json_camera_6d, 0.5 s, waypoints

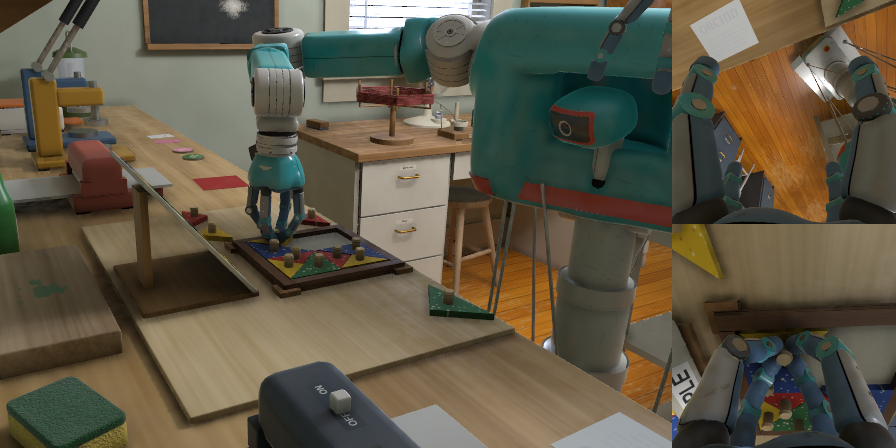R -93 15 1003, -5 95 32, 95 15 -29, 8, tips 0 -11 122, 11 0 122, 0 10 121, -10 0 122. L 317 -138 607, -3 95 32, -81 -20 54, 126, tips 0 73 123, 73 0 123, 0 -73 123, -73 0 123. Base. Camera 368, 3 -95 -31
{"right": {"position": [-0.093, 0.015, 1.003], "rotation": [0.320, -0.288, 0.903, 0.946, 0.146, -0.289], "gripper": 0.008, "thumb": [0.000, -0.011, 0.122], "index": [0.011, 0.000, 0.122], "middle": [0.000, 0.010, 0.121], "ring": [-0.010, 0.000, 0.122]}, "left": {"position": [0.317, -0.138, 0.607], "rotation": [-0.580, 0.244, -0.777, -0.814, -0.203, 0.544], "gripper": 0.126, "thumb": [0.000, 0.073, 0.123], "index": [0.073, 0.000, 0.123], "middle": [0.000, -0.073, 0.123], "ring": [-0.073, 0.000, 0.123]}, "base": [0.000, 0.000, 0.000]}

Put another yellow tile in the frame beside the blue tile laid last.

{"right": {"position": [-0.096, 0.014, 1.002], "rotation": [0.321, -0.286, 0.903, 0.946, 0.146, -0.290], "gripper": 0.016, "thumb": [0.000, -0.016, 0.123], "index": [0.015, 0.000, 0.123], "middle": [0.000, 0.014, 0.122], "ring": [-0.014, 0.000, 0.123]}, "left": {"position": [0.317, -0.138, 0.607], "rotation": [-0.580, 0.243, -0.778, -0.814, -0.203, 0.544], "gripper": 0.126, "thumb": [0.000, 0.073, 0.123], "index": [0.073, 0.000, 0.123], "middle": [0.000, -0.073, 0.123], "ring": [-0.073, 0.000, 0.123]}, "base": [0.000, 0.000, 0.000]}
